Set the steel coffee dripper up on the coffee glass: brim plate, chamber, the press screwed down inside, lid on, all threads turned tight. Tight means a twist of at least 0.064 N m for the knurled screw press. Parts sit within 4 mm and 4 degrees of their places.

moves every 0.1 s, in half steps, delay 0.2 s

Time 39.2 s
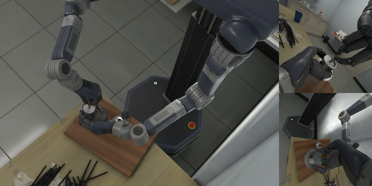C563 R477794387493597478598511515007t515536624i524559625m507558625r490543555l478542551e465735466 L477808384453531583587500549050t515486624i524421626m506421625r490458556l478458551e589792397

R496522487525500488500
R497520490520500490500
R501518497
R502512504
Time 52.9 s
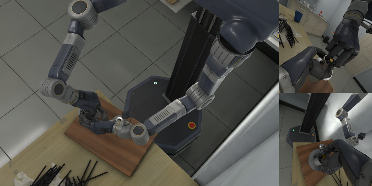C563 R476802386499600501600501506008t515535624i524558625m506558625r490540564l479539558e472737450 L477808385453531583587500549050t515486625i524421626m506420625r490458556l478458551e590792397

R502498504498604501500
R502500504497602499500m499493497r500500497l500500498e484512599
R503498501497596499500t502512496r500500497l500500498
R503498501500584500500
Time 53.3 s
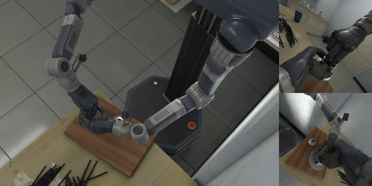C563 R476802387499600501575502434008t515536624i524558625m507559625r490540561l479540555e465743474 L477808385453531583587500549050t515486625i524421626m506420625r490458556l478458551e590792397

R503500501500574500500i498493498r500501497l500501498
R503500501498570501500e497492526
R503498501498570501500
R503500501500570500500r499501499l500501499
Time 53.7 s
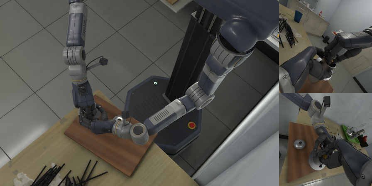C563 R476802387499600501522501403007t515536624i524558625m506558625r490541558l479540552e463741487 L477808385453531583587500549050t515486625i524421626m506420625r490458556l478458551e590792397

R503500501500572500500
R503500501500580500500
R502498499500588500500r500502499
R500498500500596500500e524542435
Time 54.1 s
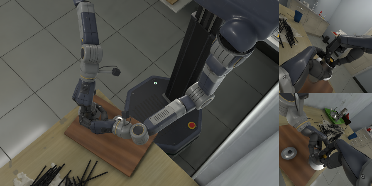C563 R477802387500600501468500405007t515536624i524558625m506558625r490542557l478541551e464743488 L477808385453531583587500549050t515486625i524421626m506420625r490458556l478458551e590792397

R500500500499602503500
R500500500501606502500e535528403
R501498502501606502500
R503498501503606501500e548514401
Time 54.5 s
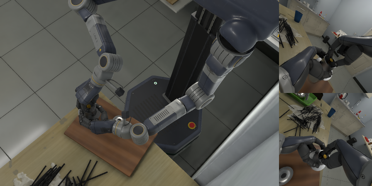C563 R477802387500600499413500451007t515535624i524558625m506558625r490543556l478541551e469753476 L477808385453531583587500549050t515486625i524421626m506420625r490458556l478458551e590792397

R503500501503600501500
R504500503501564502500
hold
hold
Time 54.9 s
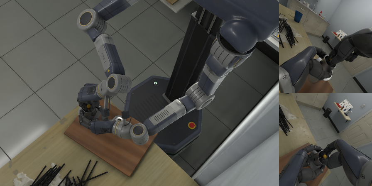C563 R477802386499600500404499527007t515535624i524558625m506558625r490543556l478541551e480758453 L477808385453531583587500549050t515486625i524421626m506421625r490458556l478458551e590792397

R500498504502500499500
hold
hold
R501498502t502510497i499494498m500495498
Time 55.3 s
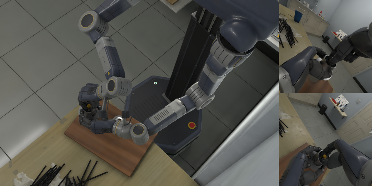C563 R477802387499600500404499528007t515535624i524558625m506558625r490543556l478541551e481757453 L477808385453531583587500549050t515486625i524421626m506421625r490458556l478458551e590792397

R501496502t501504499i500498499m500498499 Lt501479496i500511498m499510498r500499500
R501488502t500499500i500501500m500501500
R501482502498492501500t500498500i500502500m500502500
R501484502500456500500t500497500i499503500m500504500e474488533
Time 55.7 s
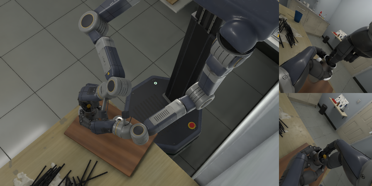C563 R477801386500600501404499528008t515535624i524558625m506558625r490543556l478541551e481757453 L477808385453531583587500549050t515486625i524421626m506421625r490458556l478458551e590792397

R501490502500418500500t500497500i500504500m500505500e454484566
R501494502500400500500i500505500m500504500r500498502l500499502e451484586
R502496504500396500500t500498500m500503500r500497504l501497503
R504496503502396499500r500498507l500498505e462478596
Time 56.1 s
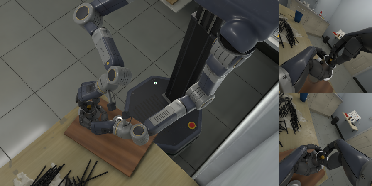C563 R476799386499600500403499476017t515531624i524563625m506563625r490543556l478541552e473754465 L477808385453531583587500549050t515486624i525421625m505421625r490457556l478458551e590792397

R503496501499396498500t500499500
R502498499499402498500r500500504l500500502e473464577
R503498501499408498500r500500502l501500502e472442553
R501498502499416498500r500500502
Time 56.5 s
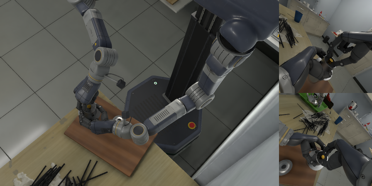C563 R477798387499600501441500419020t515530624i524565625m506564625r490541563l478539556e467750480 L477808385453531583587500549050t515486624i525421625m505421625r490457556l478458551e590792397

R498498501499426498500r500500502l501500502
R499498498499430498500l500500502
R499496498499430498500
R501496497499430498500
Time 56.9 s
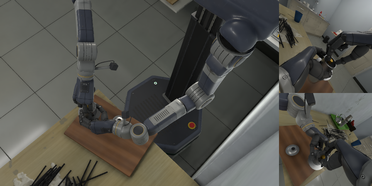C563 R477799387499600501499501400020t515530624i524565625m506564625r490540565l479539558e463740489 L477808385453531583587500549050t515486624i525421625m505421625r490457556l478458551e590792397

R502498499497428499500
R502498499500418500500e507512450
R502500499500408500500
R504500498500400500500t500499500
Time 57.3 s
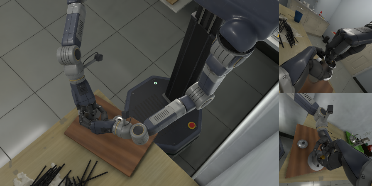C563 R476798387499600501551501414020t515529624i524565625m506564625r490540566l479539559e463741486 L477808385453531583587500549050t515486624i525421625m505421625r490457556l478458551e590792397

R504502500500396500500e520482390
R503502501500396500500
R503502501501398502500e541464378
R503500501501428502500
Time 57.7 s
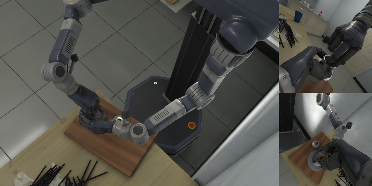C563 R477799387500600500599500484021t515529624i524565625m506564625r490540566l479539559e468739460 L477808385453531583587500549050t515486624i525421625m505421625r490457556l478458551e590792397

R500498500501470502500
hold
hold
hold
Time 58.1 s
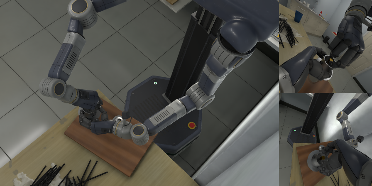C563 R477799386500600500599500516021t515529624i524565625m506564625r490540566l479539559e472735449 L477808385453531583587500549050t515486624i525421625m505421625r490457556l478458551e590792397

hold
R498508501t500504500i500495500m500496500
R496516502
R499512503t500504500i500495500m500496500
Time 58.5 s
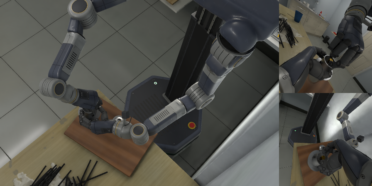C563 R477799386499600500599501516021t515529624i524565625m506564625r490540566l479539559e472735449 L477808385453531583587500549050t515486624i525421625m505421625r490457556l478458551e590792397

Rt500503501i500494500m500496501
Rt500503500i500494500m500501500
Rt500504500i500499500
Rt500501499i499498499m500498499
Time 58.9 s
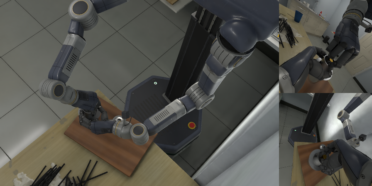C563 R476802386499600500599501516011t515533625i524558626m506560626r490540566l479539559e473736449 L477808385453531583587500549050t515486624i525421625m505421625r490457556l478458551e590792397

R501500502500506500500t501506498i499495498m500495499l500500499
R501500502500544500500t501511497i498492498m500492498r500500497l501500498
R501500502498584501500t502514496i498491497m500492497l501501497e457516594
R500500504498600501500r500500497
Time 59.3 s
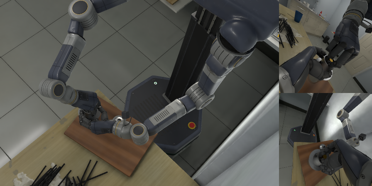C563 R476802386499600501600501502008t515535624i524557626m506559625r490540565l479539559e471737453 L477808385453531583587500549050t515486624i525421625m505420626r490457556l478458551e590792397

R500500504498604501500r500500497l501500497
R501500502498604501500r500500497l500500498e480512601
R501498502497600499500l500500498
R501498502497588499500r500500497l500500498e488484563 Lt502480497i498512499m500511498
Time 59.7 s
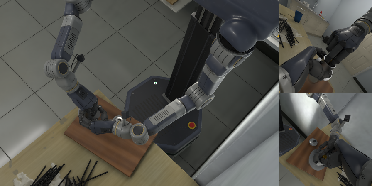C563 R476802387499600501579501439007t515536624i524556626m506559625r490540562l479539555e465741472 L477808385453531583587500549050t515485624i525420625m505420626r490457556l478458551e590792397

R501500502498576501500
R501500502500570500500r500501497l500501498 L504498500
R501500502500566500500e496484511
R503500501500564500500 L504500500
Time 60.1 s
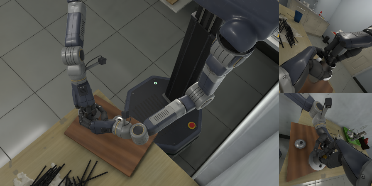C563 R476802387500600501520501402007t515536624i524556626m506559625r490540558l479540553e461735487 L477808385453531583587500549050t516485624i524420626m506420626r490457556l478458551e590793397

R503500501500562500500
R503500501500568500500t501513495r499501499l500501499
R500500500499582503500
R500500500499592503500e519548451
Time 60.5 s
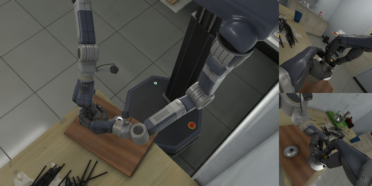C563 R477802387500600501478501402007t515536624i524556626m506559625r490541557l478541552e462736488 L477808385453531583587500549050t516485624i524420626m506420626r490457556l478458551e590792397

R500498500500598500500
R500500500501602502500e531538412
R502500499501604502500
R503498501501604502500e544524403
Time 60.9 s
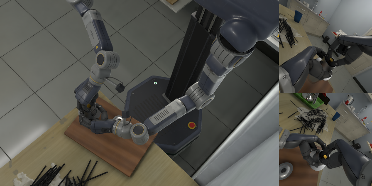C563 R477802387500600500414500448007t515535624i524556626m506559625r490542556l478541551e467748473 L477808385453531583587500549050t516485624i524420626m506420626r490457556l478458551e590792397

R502500504501604502500
R502500504501592502500e546512425 L504500498t500480496m500510497
R504500503501552502500
R502498504
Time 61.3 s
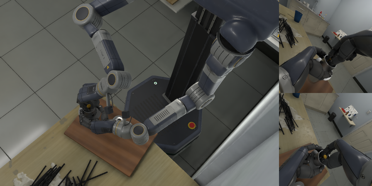C563 R477802386500600500401500514007t515535624i524556625m506559625r490542556l478542551e475753458 L478808385454531583587500549050t516486624i524420626m506421626r490457556l478458551e590792397

hold
hold
Rt501509497i499496498m500496498r500501500
R501496502t500502500i500499500m500499500r500501500
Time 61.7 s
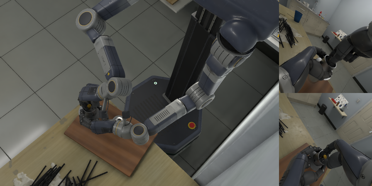C563 R477802386499600500404499529007t515535624i524556625m506559625r490542556l478542551e478753452 L478808385454531583587500549050t516486624i524421626m506421625r490457556l478458551e590792397

R499488503t500499500i500501500m500501500r500499500
R499482503500492500500t500498500i500502500m500502500r500499500
R501484502499454498500t500497500i500503500m500504500
R501490502499414498500t500496500i500506500m500505500r500500501l500500501e454482566
R501494502500400500500t500497500i500507500r500499504l500500503e450476584
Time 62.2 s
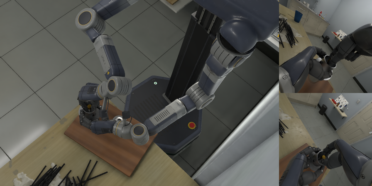C563 R477800386499600500404499527011t515532625i524558626m506560625r490541556l478541551e478753452 L478808385453531583587500549050t516486624i524421626m506421625r490457556l478458551e590792397

R502496504500396500500i500505500l500499503
R504498503500394500500r500499507l501498505e462472596 L501498502
R503498501500396500500l500499503
R503498501500402500500r500500504l500500503e477462576
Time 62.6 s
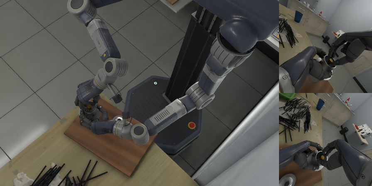C563 R477799387500600500410500457020t515529624i524564626m506564625r490541560l478541554e468749470 L478808385453531583587500549050t515486624i524421626m506421625r490457556l478458551e590792397

R503498501499406498500r500500502l500500502e477442553
R501498502499416498500
R500496500499428498500r500500501
R499496498499434498500l501500501
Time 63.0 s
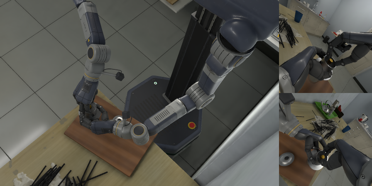C563 R477799387499600501472501404020t515529624i524565626m506565625r490540565l478540558e462736487 L478808385453531583587500549050t515486624i524421626m506421625r490457556l478458551e590792397

R499498498499436498500
R500498500499436498500
R502498499497432499500l500499501
R502498499498424501500e514544464
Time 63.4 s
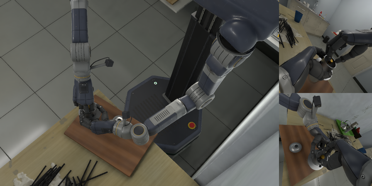C563 R477798387499600501522501402020t515529624i524565626m506565625r490540566l479540559e461735487 L478808385453531583587500549050t515486624i524421626m506421625r490457556l478458551e590792397

R503498501500410500500
R503500501502400499500
R504502500500396500500
R504504500500396500500e528476384
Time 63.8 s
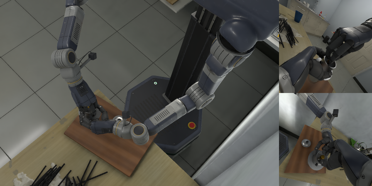C563 R476798387499600500568501427020t515529624i524565626m506565625r490540566l478539560e463741479 L478808385453531583587500549050t515486624i524421626m506421625r490457556l478458551e590792397

R503504501501396502500
R500500500501416502500
R501498502501458502500
R499498503501488502500
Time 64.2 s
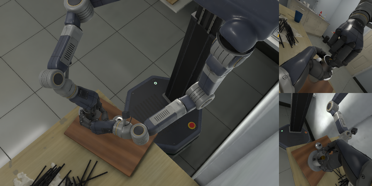C563 R477799387500600500600500497020t515529624i524565626m506565625r490540566l478539560e469738456 L478808385453531583587500549050t515486624i524421626m506421625r490457556l478458551e590792397

hold
hold
R500510500t500505500i500494500m500495500
R498518501501500502500
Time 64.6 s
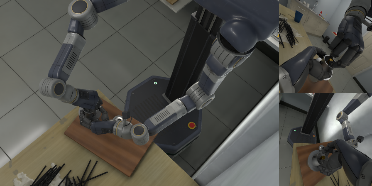C563 R477799386500600500599500516020t515529624i524565626m506565625r490540566l478539560e472736449 L478808385453531583587500549050t515486624i524421626m506421625r490457556l478458551e590792397

R501512502i500493500m500495500
R501504502t500504500i500493500m500499500
Rt500504500i500493500m500501500
Rt500501500i499497499m500499500
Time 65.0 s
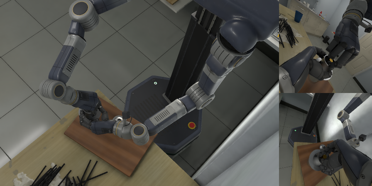C563 R476802386500600501599500516011t515534624i524559626m506561625r490540566l478539560e473737448 L478808385453531583587500549050t515486624i524421626m506421625r490457556l478458551e590792397

R501500502t501504498i498496498m500496499r500500499l501500499
R501500502498508501500t501510496i498494497m500493497r500500497l501500497
R501500502499544503500t502514495i498492497m500492497e474508548
R499500503501584502500r500500497l501500497
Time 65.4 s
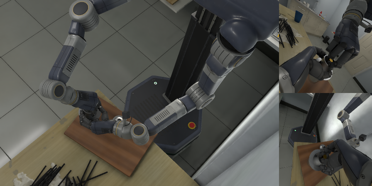C563 R476802386500600500599500516008t515535624i524557626m506560625r490540566l479539559e473738449 L478808385453531583587500549050t515486624i524421626m506421625r490457556l478458551e590792397

R500500504498602501500t502512496r500500497l501501497e461526612
R499500503498604501500m499493497
R499500503498604501500r500500497l500500498e481514603
R499500503498600501500r500501497l500500498
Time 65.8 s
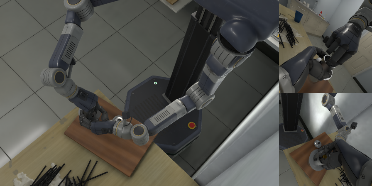C563 R476802386499600501590502456007t515536624i524556626m507560625r490540562l479539555e465742472 L478808385453531583587500549050t515485624i524421626m506420625r490457556l478458551e590792397

R499500503498588501500e489490565
R498500501498578501500
R498500501498572501500t501512496r500501498l500501498e495486527
R499500503500570500500
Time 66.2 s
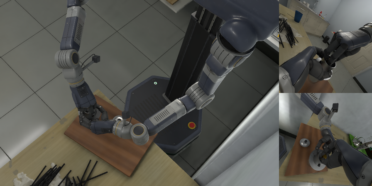C563 R477802387499600501546501411007t515536624i524556626m506560625r490540559l479540553e463742485 L477808385453531583587500549050t515485624i524420626m506420625r490457556l478458551e590792397

R501500502500568500500
R501500502501568502500t501511496r499501499l500501499
R501500502501576502500t501512496
R500500500499586503500r500501499
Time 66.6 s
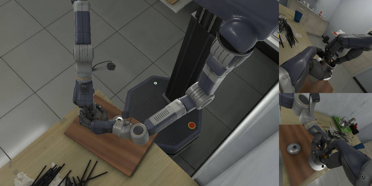C563 R477802387500600500494500400007t515536624i524556626m506559625r490541557l479541551e463740489 L477808385454531583587500549050t515485624i524420626m506420625r490457556l478458551e590792397

R500500500498594501500r500501499
R500500500500600500500e528540424
R498500501501604502500
R500500500501604502500e540524403
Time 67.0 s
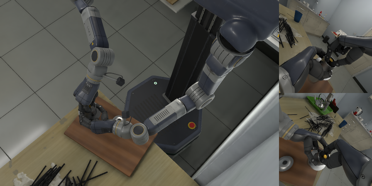C563 R477802387500600500429500430007t515536624i524556626m506559625r490543556l478541551e468751477 L477808385454531583587500549050t515485624i524420626m506420625r490457556l478458551e590792397

R501500502501604502500
R501500502501604502500e549512408
R502500504501580502500
R502500504503538501500 Lt499480497i499513498m500510498
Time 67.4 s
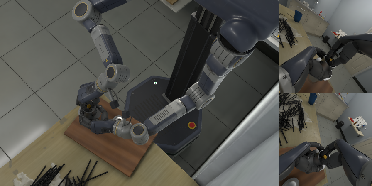C563 R477802386500600499400500492007t515535624i524555626m506559625r490543556l478541551e475756462 L477808385454531583587500549050t516485624i524420626m506420625r490457556l478458551e590792397

hold
hold
hold
R499498503t500506498i499497499m500497499
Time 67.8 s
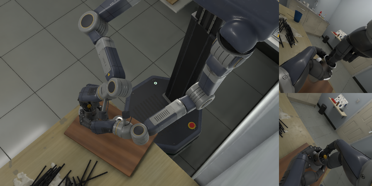C563 R477802386499600501404499529007t515535624i524555626m506559625r490543556l478541551e480756452 L478808385454531583587500549050t515486624i524421626m506420625r490457556l478458551e590793397

R499496503t499500500i500499500m500499500
R499488503t500499500i500502500m500502500
R501482502497490499500t500498500i500503500m500503500
R501484502497454499500t500498500i500504500m500505500
R499490503500416500500t500496500i500508500m500504500r500499502l500499501e456486566 Lt502479496i499511498
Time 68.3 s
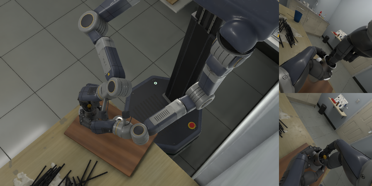C563 R477800386499600501404499528011t515532624i524557626m506560625r490543556l478541551e480756453 L478808385454531583587500549050t514486624i524421626m506421625r490457556l478458551e590793397

R502494504502398499500t500497500r500498506l501498505e450480584
R504496503502396499500r500498506l500499504
R503498501500396500500i500501499r500498504l500499503e461474594
R503498501499396498500r500500504l500499504
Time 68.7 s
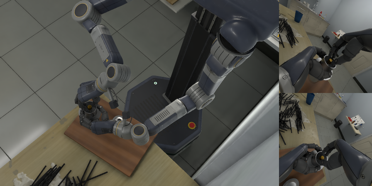C563 R477799386499600501403500476020t515529624i524564626m506564625r490541558l478540552e472753465 L478808385453531583587500549050t515486624i524421625m506421625r490457556l478458551e590792397

R504498503499402498500r500500504l501499504e474464579
R503498501499406498500l501500504e474446557
R503498501499414498500r500500502
R500498500499426498500e485454516
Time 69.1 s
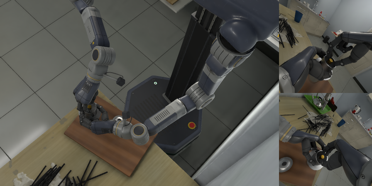C563 R477799387499600501448500415020t515529624i524565625m506564625r490540564l478539558e465747484 L478808385453531583587500549050t515486624i524421625m506421625r490457556l478458551e590792397

R500498500499430498500
R499496498499432498500
R501496497499432498500
R502498499499430498500
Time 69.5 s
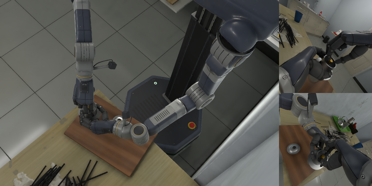C563 R477799387499600501512502401020t515529624i524565625m506564625r490540566l479539560e462737488 L478808385453531583587500549050t515486624i524421625m506421625r490457556l478458551e590792397

R503498501499420498500
R503500501500408500500e510508433
R504502498500402500500
R502502499500398500500
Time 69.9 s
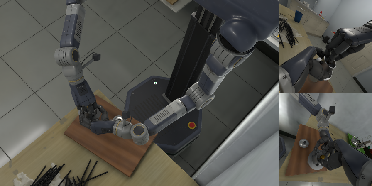C563 R476798387500600501557501418020t515529624i524565625m506564625r490540566l479539560e463741483 L478808385453531583587500549050t515486624i524421625m506421625r490457556l478458551e590792397

R503502501500396500500e530476383
R503502501501396502500e541462378
R502500499501424502500
R503498501501466502500
